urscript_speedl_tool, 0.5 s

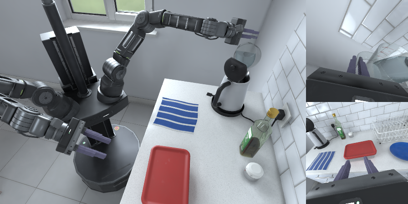R -186 571 331, 84 53 -9, -11 0 -99, 48. L 484 413 846, 94 26 23, -18 93 -32, 10. Camera 1693, -2 72 70, 100 2 0

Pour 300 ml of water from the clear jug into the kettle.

speedl(in_tool([0.000, 0.000, 0.000, 0.00, 0.00, 0.00]), a=5) # right
rq_move(144) # right
speedl(in_tool([0.019, -0.007, -0.016, 0.10, 0.00, 0.10]), a=5) # left
rq_move(255) # left
